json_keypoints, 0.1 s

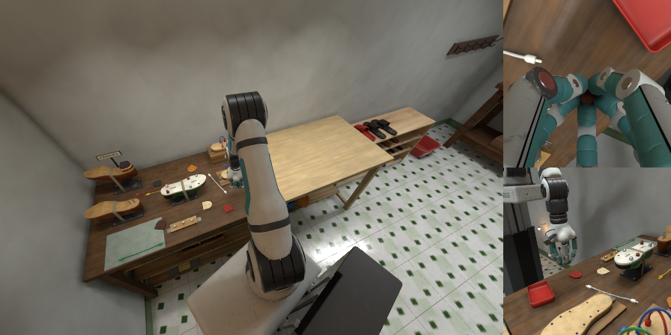R 514 -233 129, 0 0 -100, -76 65 0, 12, tips 0 -13 146, 13 -3 146, 8 12 146, -9 12 147, -13 -5 147. Base. Camera 1 132 978, 49 -45 -75, -68 -74 0
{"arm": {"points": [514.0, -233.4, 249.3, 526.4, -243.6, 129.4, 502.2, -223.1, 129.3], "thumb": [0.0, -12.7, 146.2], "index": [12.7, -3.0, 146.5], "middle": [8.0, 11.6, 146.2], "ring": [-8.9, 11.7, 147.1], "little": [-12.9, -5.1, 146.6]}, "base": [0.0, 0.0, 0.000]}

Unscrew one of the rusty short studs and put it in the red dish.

{"arm": {"points": [476.9, -267.6, 233.3, 484.0, -274.5, 113.3, 470.0, -260.2, 113.3], "thumb": [0.0, -5.5, 142.2], "index": [4.6, -0.1, 142.2], "middle": [2.1, 5.3, 141.6], "ring": [-0.8, -1.3, 139.0], "little": [-5.6, -0.2, 142.4]}}
